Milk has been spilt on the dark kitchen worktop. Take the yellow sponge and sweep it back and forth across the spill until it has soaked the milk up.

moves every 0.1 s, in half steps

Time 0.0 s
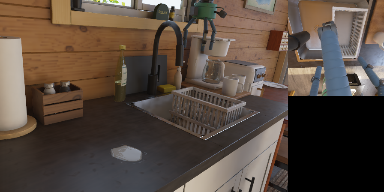C518 R566526521500600500502500600128e652403441

hold
R498504507
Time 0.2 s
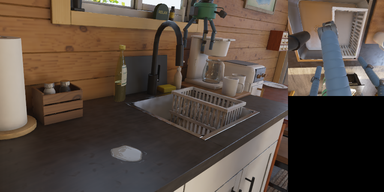C518 R566526521500600500502500600128e652404441

R496514517500498500500
R488532537500496500500
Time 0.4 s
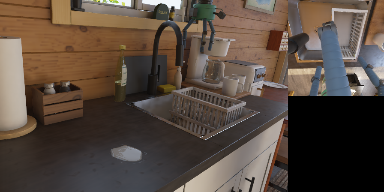C518 R565528524500600500501500600128e651404442

R481550557500496500483
R476560571500494500500
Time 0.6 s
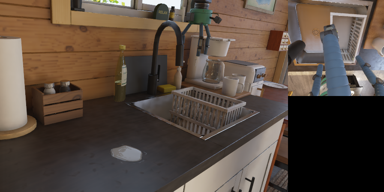C518 R563534530500600500500500600110e647408447

R474566576501494502475
R470566578503494501500
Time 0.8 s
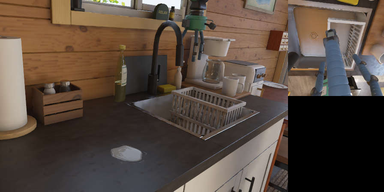C518 R560541538500600499497501600092e643413454

R470568578503492501487
R467570577503492501500
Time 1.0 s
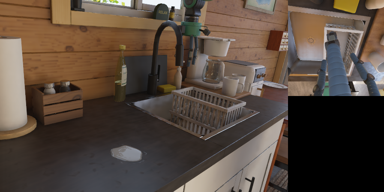C518 R557548547500600499494501600086e638419461

R467568575503494501500
R465568576503494501500
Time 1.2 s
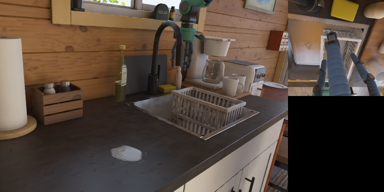C518 R553555554500600500492500600086e633426468

R465570576503492501500
R467566575503492501500
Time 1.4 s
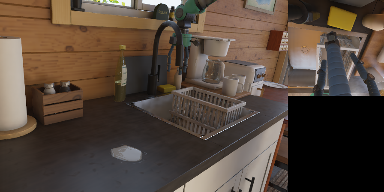C518 R550562562501600500489500599086e628434474

R467564570503494501500
R471554558501496504500
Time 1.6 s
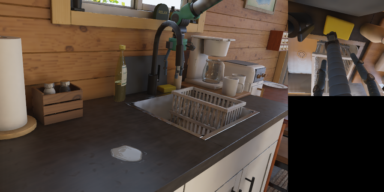C518 R546569569501600499487501599086e624442480

R480536542501496504500
R490516523
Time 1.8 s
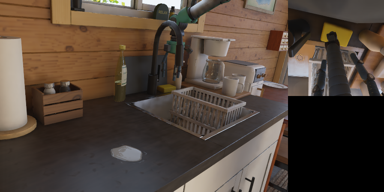C518 R545572573500600499486501599086e622447484

hold
hold
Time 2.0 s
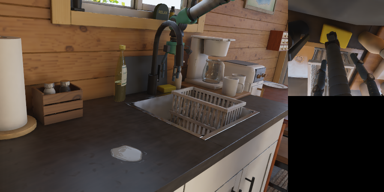C518 R544573574499600500486500599086e622449485

hold
R498502501
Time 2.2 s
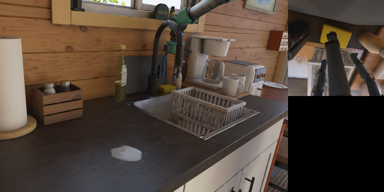C518 R544572573499600500486500599086e622448485

R497508508
R494516517
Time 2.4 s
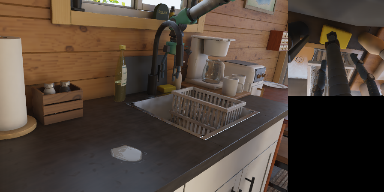C518 R544573575499600500486500599086e622449485

R492526524
R490534525
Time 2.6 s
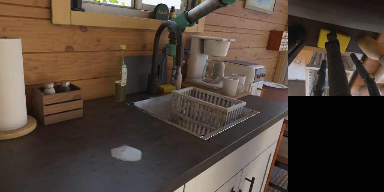C518 R543577577499600500486500599086e620452487

R494534517502498499500
R497536508
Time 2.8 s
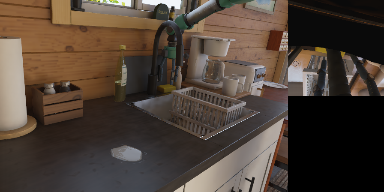C518 R542580579500600500485500599086e619456489

R498536501
R499536498
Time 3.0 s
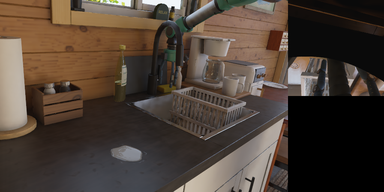C518 R542584579500600500485500599086e618458490

R501532497
R501524497
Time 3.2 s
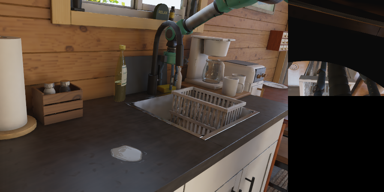C518 R542587579500600501485499599086e618459490

R500516500
hold
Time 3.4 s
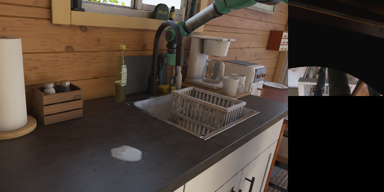C518 R542589579500600501485499599086e618460491

hold
R502498499500500500476
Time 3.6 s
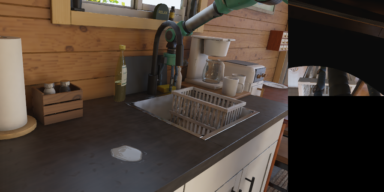C518 R542589579500600501485499599086e618460491

hold
hold
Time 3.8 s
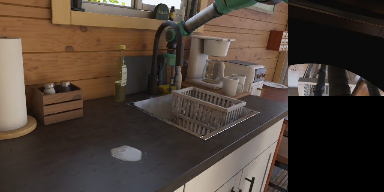C518 R542589579500600501485499599086e618460491

hold
hold
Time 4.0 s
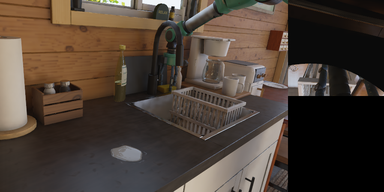C518 R542589579500600501485499599067e618460491

hold
R500500500500500500497
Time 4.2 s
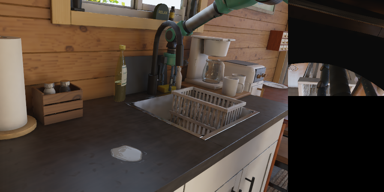C518 R542589579500600501485499599061e618460490

hold
R502500499
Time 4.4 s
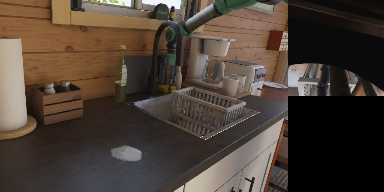C518 R542589579500600501485499599061e618460491

R506490493
R509476490
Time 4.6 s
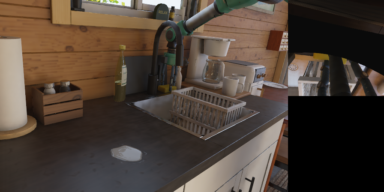C518 R543588578500600501485499599061e618459490

R509452490
R506436493
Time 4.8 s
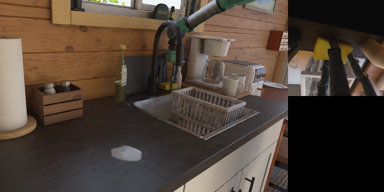C518 R544582577499600501485499599061e619456489

R503444497
R500460500
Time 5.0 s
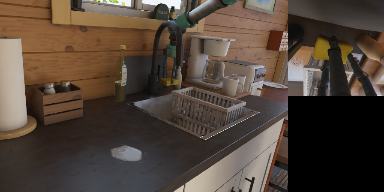C518 R544577577499600501485499599061e621452487

R498482501
hold
